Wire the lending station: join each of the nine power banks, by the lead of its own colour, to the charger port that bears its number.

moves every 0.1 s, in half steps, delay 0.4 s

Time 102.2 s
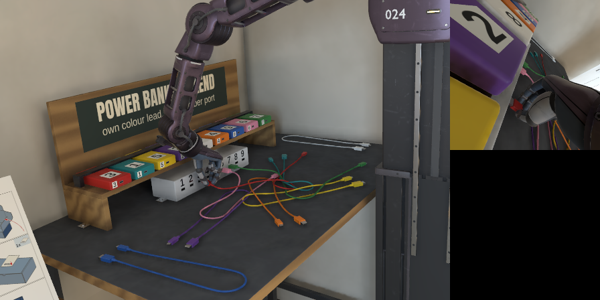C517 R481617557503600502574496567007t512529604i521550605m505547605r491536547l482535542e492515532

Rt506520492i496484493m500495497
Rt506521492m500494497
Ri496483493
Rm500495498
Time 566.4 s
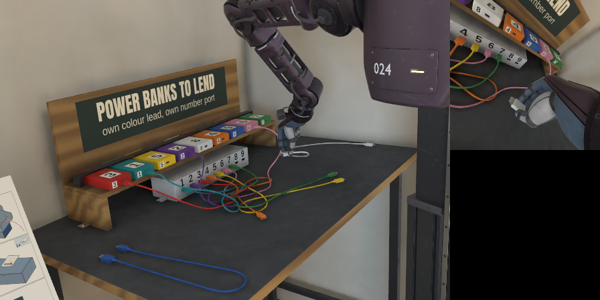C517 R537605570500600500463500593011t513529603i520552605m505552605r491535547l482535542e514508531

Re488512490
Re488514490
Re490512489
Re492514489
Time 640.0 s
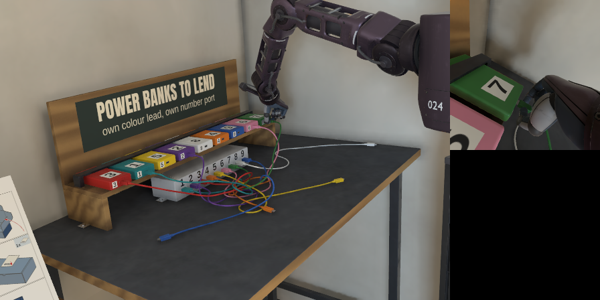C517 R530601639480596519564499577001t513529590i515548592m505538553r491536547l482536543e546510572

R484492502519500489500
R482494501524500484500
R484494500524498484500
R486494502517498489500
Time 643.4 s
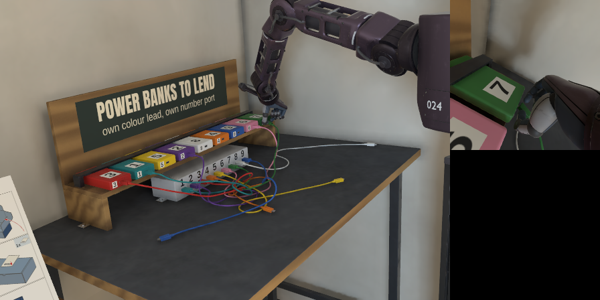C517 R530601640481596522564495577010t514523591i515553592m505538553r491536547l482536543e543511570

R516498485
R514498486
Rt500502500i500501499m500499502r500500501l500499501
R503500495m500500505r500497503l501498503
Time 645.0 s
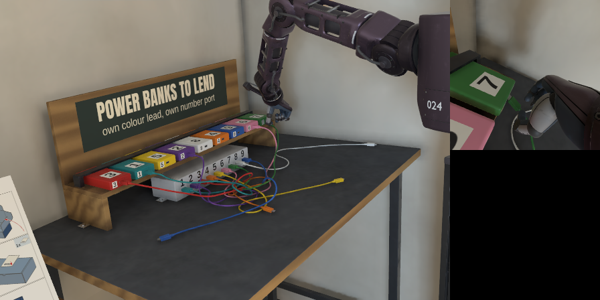C517 R533602636479595522571500570010t514523590i515556591m505536562r491534555l481533548e543509569

R500510498
R500506498
hold
hold
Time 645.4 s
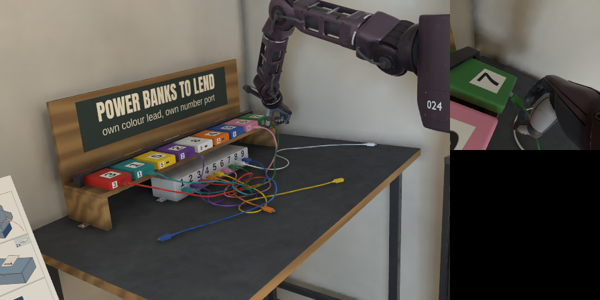C517 R533605636478595522572500570010t514523590i515556591m505536562r491534555l482533549e542512569

hold
Rt500505500i500495500
R500500500
hold
Ri500495500
Ri500495500
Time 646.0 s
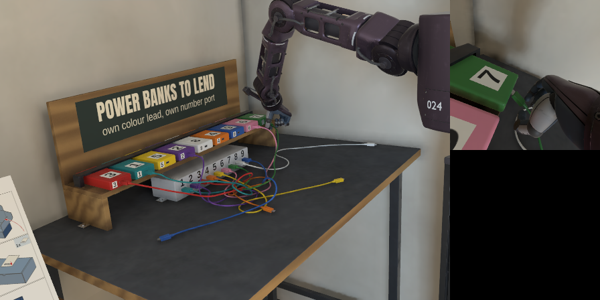C517 R532606636478595522572500570010t514523590i515556591m505536562r491534555l482533550e542512570

Rt500496500
Ri500495500
Ri500495500
Rt500499500i500497500
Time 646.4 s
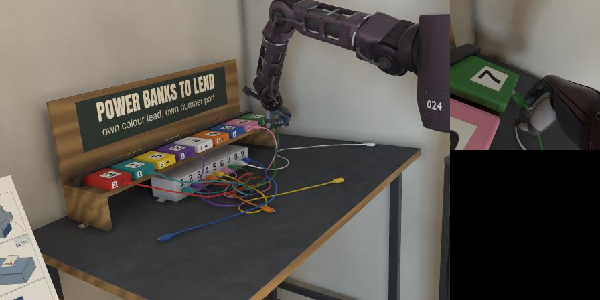C517 R532606636478595522572500570003t514528590i515550592m505536562r491534555l482533550e542513570

Rt501504499i501498498
Rt501507498i501497497m500500498r500500498l501500498
Rt501509497i501495496m500500497
Rr500500498
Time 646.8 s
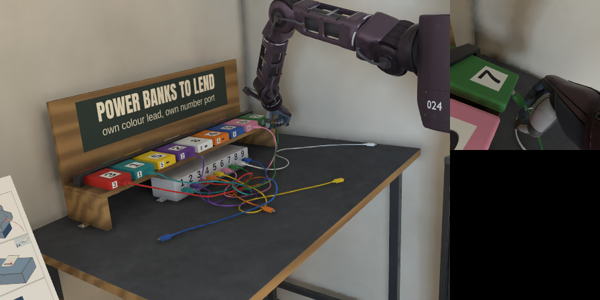C517 R532606636478595522572500570004t514524590i516544592m505536562r491534555l482533550e542513570

Rt500505499i500496499m500500497r500500498l500500498
Rt500504499m500500497r500500498
Rt500505499i500496499r500500498l500500498
Rt501506498i501495498m500500497r500500498l500500498
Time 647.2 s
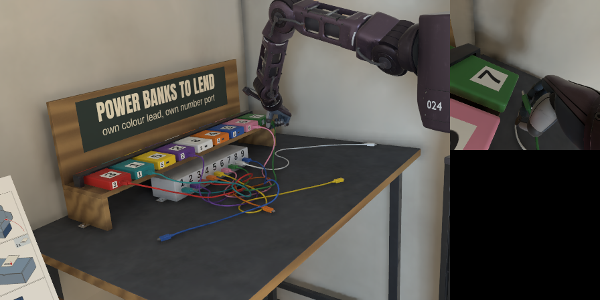C517 R532606636478595522572500570000t515530589i517541589m506536560r492534554l482533548e542513570

Rr500500498
Rt501506498m500500498r500500498l500501498
Rm500501498r500500498
R502498498i501496497m500500499
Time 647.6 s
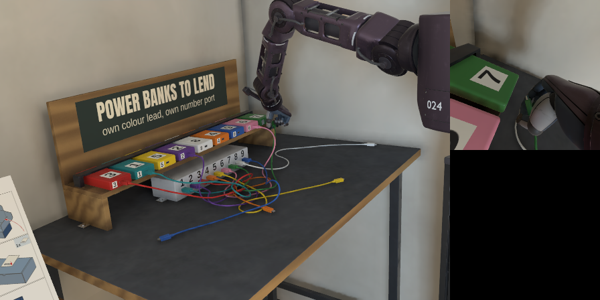C517 R532606636478595522572500570000t515532589i516540590m506536557r492534551l482533546e542513570

R511494490t500503498i500500498m500500501r500501500l500500501
R523488480t500497500i499508500m500498503r500500503l500500502
R532482473500502500500t500492501i498514501m500500506l501498504
R535480466498502498500t500491502i498513502l501499505
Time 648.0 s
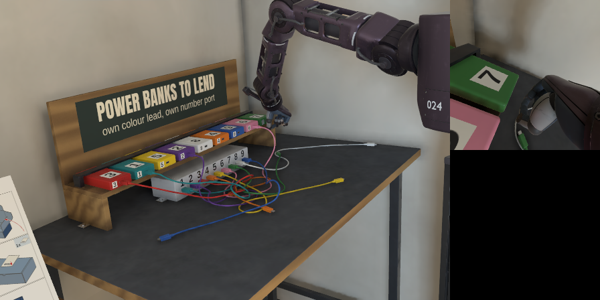C517 R532606636478595522572500570000t515532590i516540591m506537554r492534549l482534544e542513570

R538478460491504491500t500493501i499509501m500500503r500500502
R543476453483508484500m499500504l500500502
R552474443479512481500r500500502l500500501
R557472437477514479500
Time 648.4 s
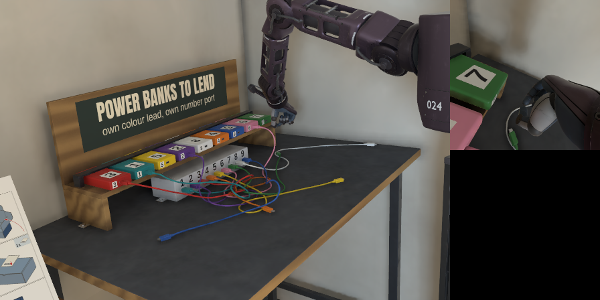C517 R538603631479595522572500569005t515526590i515552591m506536559r492534552l482533547e540508565

R550476434477520481500r500500502
R540482433479526485500
R527492441486532490500
R515500451495536495500
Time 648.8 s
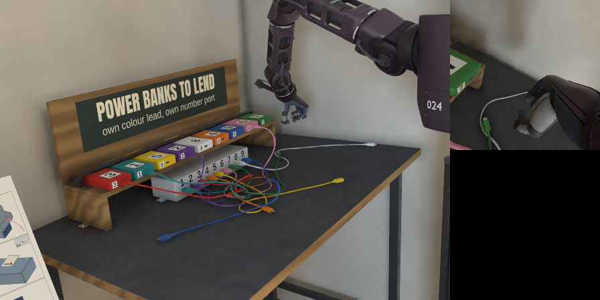C517 R549597620492599510577500563010t515523591i515556592m505536562r492534554l482533550e546498565

R507506454498538498500
R505508455500536500500
R507506454500536500500
R507506456500538500500
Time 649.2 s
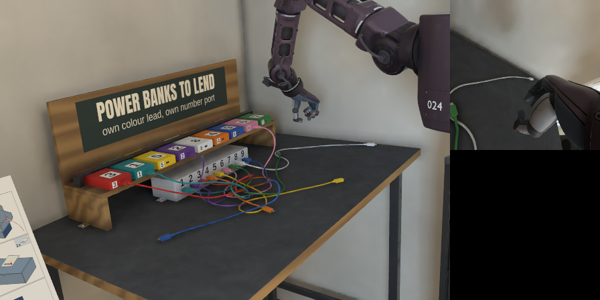C517 R555595608500600501589500545010t515523591i515556592m505536563r492534555l482533550e550494565

R505506457498538500500
R505506457500536500500
R505506457500536500500
R505506457500536500500
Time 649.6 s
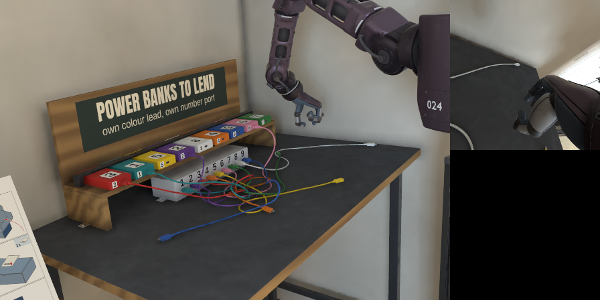C517 R557597598500600501598500519010t515523591i515556592m505536563r492534555l482533550e550494565

R507506456498536500500
R507506456498536500500
R507506456500538500500
R507506456500538500500
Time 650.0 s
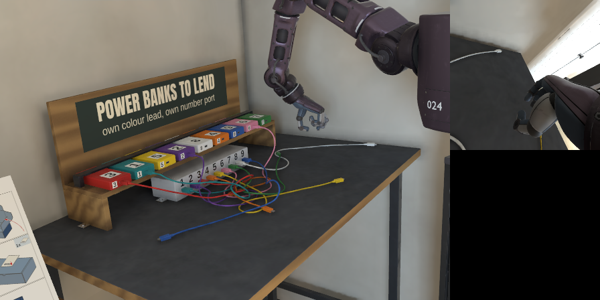C517 R558599590500600501600500492010t515523591i515556592m505536563r492534555l482533550e550495566

R505506457500536500500
R505506457500536500500
R507506456500536500500
R508506458498536500500
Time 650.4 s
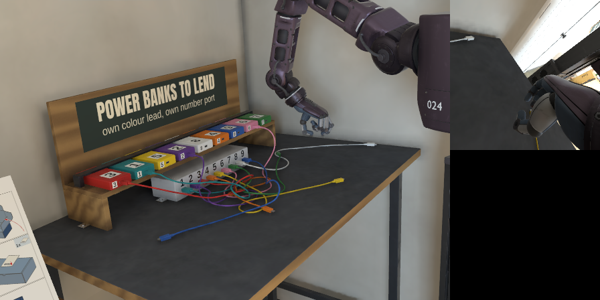C517 R559600581500600500594500465010t515523591i515556592m505536563r492534555l482533550e551495567

R506506459498536500500
R505506457500538500500
R507506456500538500500
R507506454500536500500
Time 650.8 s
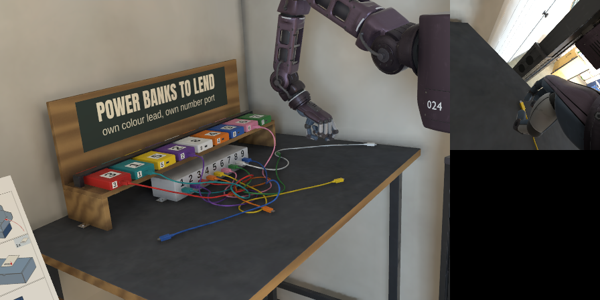C517 R560601572500600500581500441010t515523591i515556592m505536563r492534555l482533550e553495568

R507506454500536500500
R505510457500536500500
R506524463500532500500
R505538469500526500500
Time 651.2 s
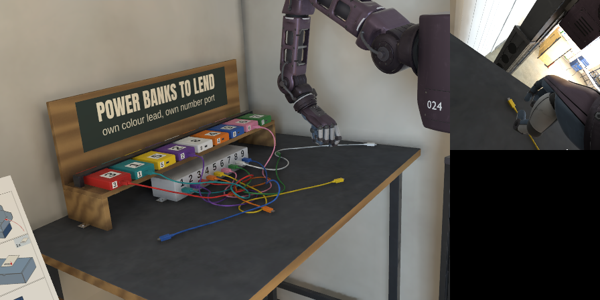C517 R562603563500600500562500421010t515523591i515556592m505536563r492534555l482533550e555495570

R503542481498516500500
R501536492
R499522496
hold
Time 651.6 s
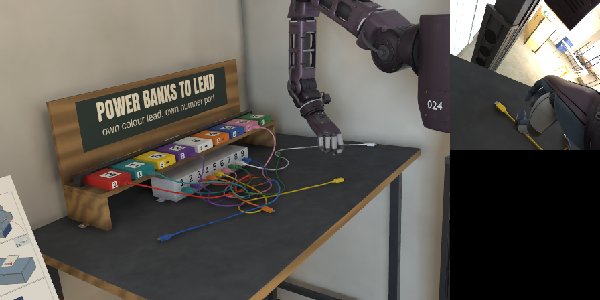C517 R563608555501600500542500409010t515523591i515556592m505536563r492534555l482533550e557499574

hold
hold
R506512501502502500500
R513526504
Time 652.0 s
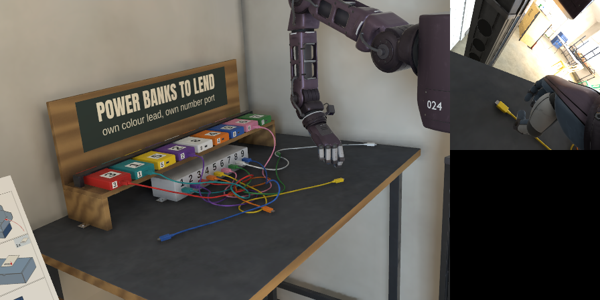C517 R563613554501600499539499408010t515523591i515556592m505536563r492534555l482533550e556504576

R517538505500504502500
R517542505500504502500
R510538502
R504530499
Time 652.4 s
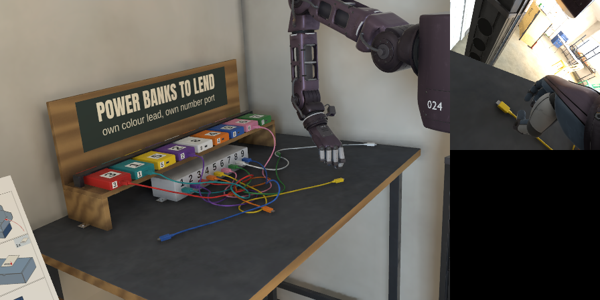C517 R564616555501600500538500408010t515523591i515556592m505536563r492534555l482533550e556506578

R502522498
R500514498
R500506498
hold
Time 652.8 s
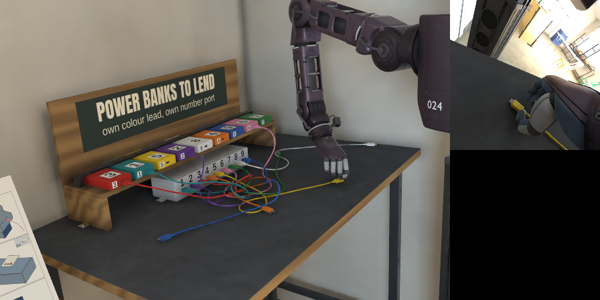C517 R566624556500600500537500407010t515523591i515556592m505536563r492534555l482533550e556514581

hold
R500500498t500505500i500496501
R498500498
Ri500495501
Ri501495500
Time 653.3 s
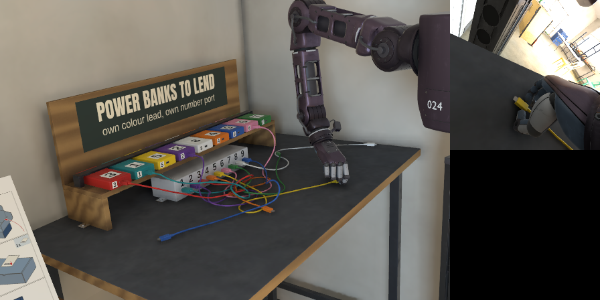C517 R566626556500600500537500407010t515523591i515556591m505536563r492534555l482533550e556516581

Rt500501500i501495500
Rt500496500i501495500
Rt500499499i500498499m500500499
Rt500505497i500496497m500500498r500500498l500500499
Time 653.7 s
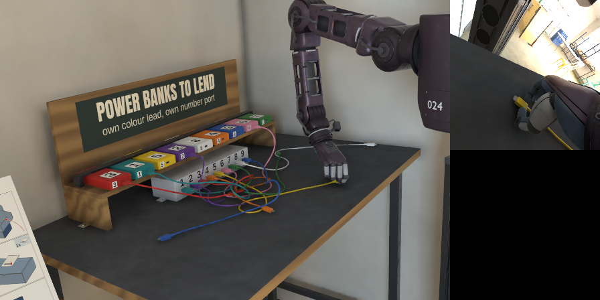C517 R566626556500600500537500407003t515528591i515551592m505536563r492534555l482533550e556516581

Rt501510495i501494496m501500497l500500498
Rr500500497l501500498
R499498496t501510496i501491496m500500497l501500498
R500488498i501491496m500500497r500500498l501500498
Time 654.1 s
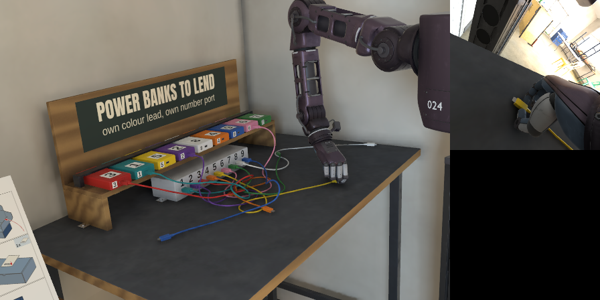C517 R566626556500600500537500407003t515526590i516548591m505536562r492534555l482533550e556516581

R500476500500496500500r500500498l500500498
R503460506500486500500i502491495m500500497r500500498l500500498
R502446514500478500500
R501438518500470500500m500500497r500500498l500500498
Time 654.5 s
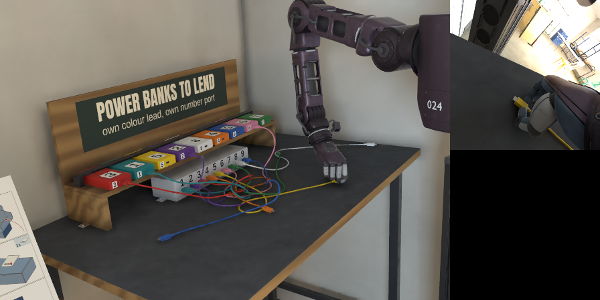C517 R566625556500600500537500407002t515528590i515548591m505536558r492534552l483533547e556515581

R499440520500466500500
R493450523500464498500
R489462522500464498500m500501499r500501499l500501499
R485470523502466500500
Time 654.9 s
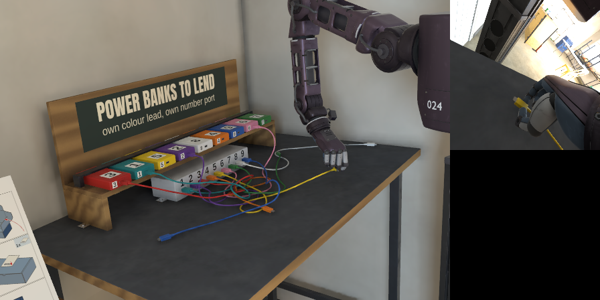C517 R566615559499600500550500414002t514528590i516548592m505536555r492534550l482533545e555505577

R484474525502466500500
R485476523500464500500
R485476523500464500500m500501499r499501499l500501499
R485476523500464500500
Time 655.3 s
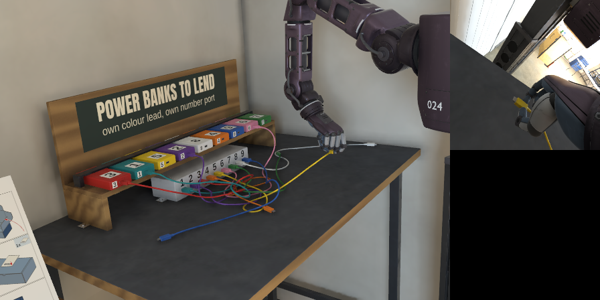C517 R564606564500600500571500430002t514528590i516548592m505537553r492534548l482534544e553497570

R485476523500464500500
R485476523500464500500
R485476523500466500500
R487476520500468500500
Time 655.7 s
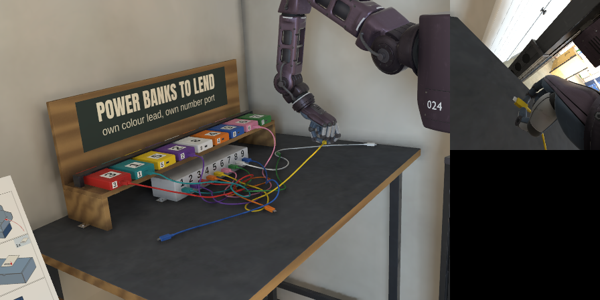C517 R561601569500600500587500451002t514528590i516548592m505538553r491535547l482535543e552493566

R489480518500472502500e493488481
R492484513500478502500e494492485
R495490507502486500500e497496492
R498494502502492500500
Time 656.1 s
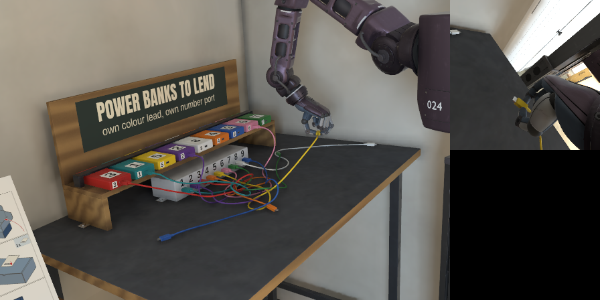C517 R558596574500600500597500474003t514528590i516548592m505538552r491535547l482535543e551490562

R500498500
hold
hold
B503499504
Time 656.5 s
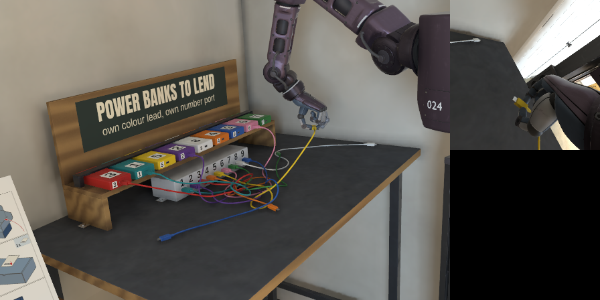C517 R556593577500600500599500486003t514528590i516548592m505538552r491535547l482535543e550488560

B511496515
Rt502510496r500501499 B522492532
B533489547
R491500495500500498500 B541487559
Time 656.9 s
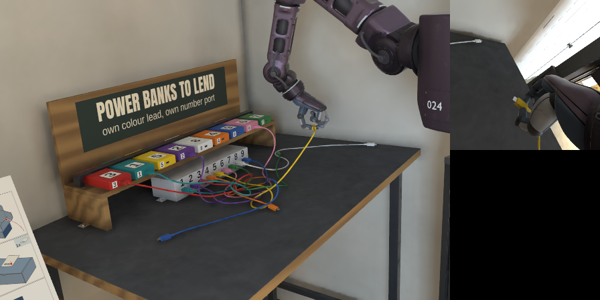C517 R556593576499600500599501487003t514528590i516548592m505538552r491535547l482535543e550488559

B546485565
B549485569
B547486566
B542487560
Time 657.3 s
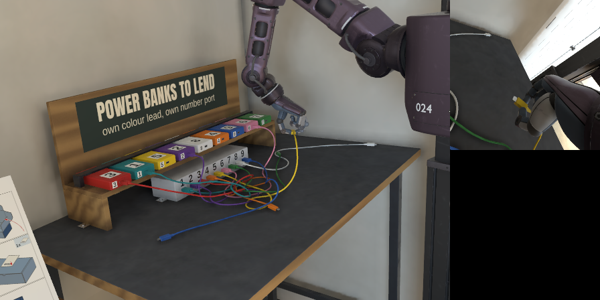C517 R532593563500600500600500500002t515528590i516548592m505538552r491536547l482535543e528488545

B534489550
B525492536
R507500503 B513495520
hold
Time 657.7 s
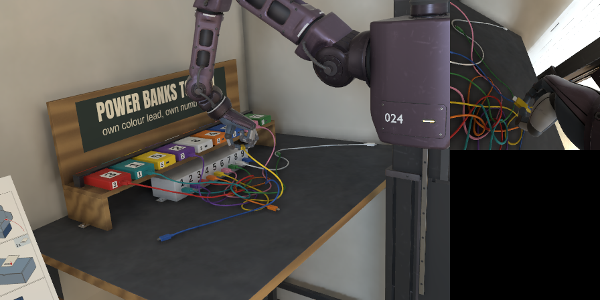C517 R499593536500600500598500520002t515528590i516548592m505538552r491536547l482535543e499488518

hold
hold
hold
hold
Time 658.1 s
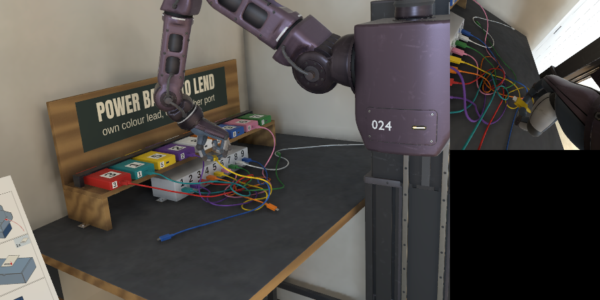C517 R489593525500600500596500527002t515528590i516548592m505538552r491536547l482535543e490488507

hold
hold
hold
R498500500500494500500
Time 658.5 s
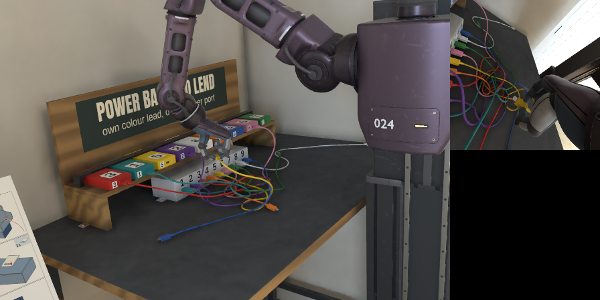C517 R489593526500600500596500526002t515528590i516548592m505538552r491536547l482535543e490488508

R492504503500486500500
R485508508500478500500
R479510511500470500500
R476510514500464500500
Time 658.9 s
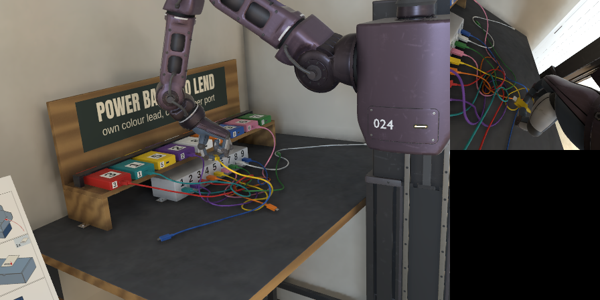C517 R489593526500600500596500528002t515528590i516548592m505538552r491536547l482535543e490488508

R476512514500462502500
R476512514500462502500
R476512516500462500500
R476510516502462500500
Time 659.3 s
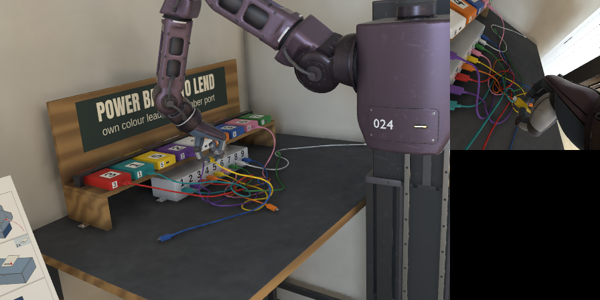C517 R485596528500600500588500547002t515528590i516548592m505538552r491536547l482535543e488490506

R477510512502466502500
R483506509500476502500
R491504505500484500500
R496502503500492500500
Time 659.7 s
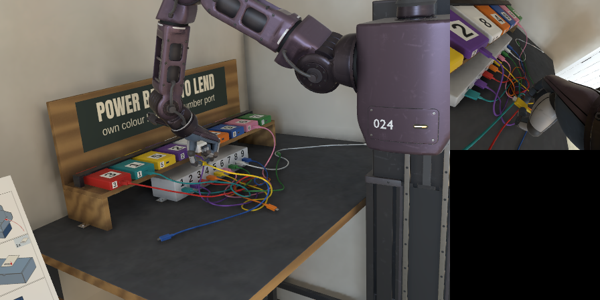C517 R479598532500600500571500570002t515528590i516548592m505538552r491536547l482535543e486493504

hold
hold
hold
R491500505504500501500
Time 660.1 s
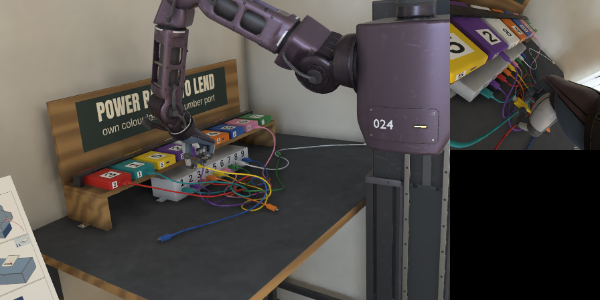C517 R477600533500600500562500579002t515528590i516548592m505538552r491536547l482535543e485494503

R478502516509500503500
R464504526515502504500
R453504534517504503500
R454504531512502502500
R464504528506502501500
